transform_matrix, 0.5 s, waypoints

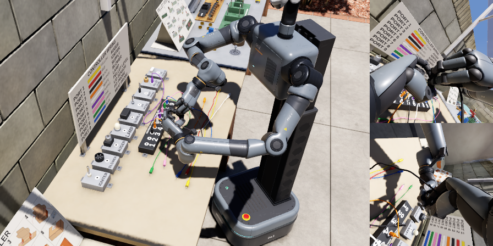R 538 -9 243, 50 -38 -78, 60 80 -1, 3, tips 17 35 123, 24 56 125, 6 55 125, -13 42 57. L 546 -26 225, -60 -80 4, -79 57 -23, 0, tips 17 -34 107, 25 -55 109, 6 -45 64, -14 -43 56. Base. Camera 1090 1214 1361, -32 -67 -66, -91 41 3
right matrix: -0.629 0.599 0.496 0.538 0.461 0.801 -0.382 -0.009 -0.626 -0.012 -0.780 0.243; gripper: 0.003; thumb: 0.017 0.035 0.123; index: 0.024 0.056 0.125; middle: 0.006 0.055 0.125; ring: -0.013 0.042 0.057
left matrix: -0.164 -0.786 -0.596 0.546 0.170 0.573 -0.802 -0.026 0.972 -0.233 0.040 0.225; gripper: 0.000; thumb: 0.017 -0.034 0.107; index: 0.025 -0.055 0.109; middle: 0.006 -0.045 0.064; ring: -0.014 -0.043 0.056
base: 0.000 0.000 0.000

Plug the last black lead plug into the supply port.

right matrix: -0.629 0.599 0.495 0.538 0.460 0.801 -0.384 -0.009 -0.626 -0.013 -0.779 0.242; gripper: 0.000; thumb: 0.019 0.051 0.117; index: 0.023 0.046 0.121; middle: 0.006 0.045 0.120
left matrix: -0.164 -0.786 -0.597 0.548 0.169 0.574 -0.802 -0.027 0.972 -0.232 0.038 0.226; thumb: 0.017 -0.033 0.107; ring: -0.013 -0.043 0.056
